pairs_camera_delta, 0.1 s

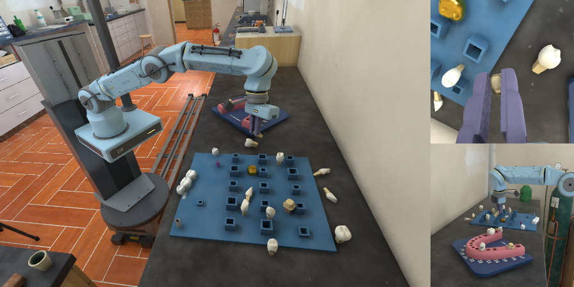R 122 -44 684, 0 92 40, -53 -34 77, 11. Camera 491, -6 -79 -61

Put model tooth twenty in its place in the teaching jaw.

position x=-1 y=-35 z=+39 rotation rx=+9.1 ry=+12.9 rz=+9.5 grip=-10
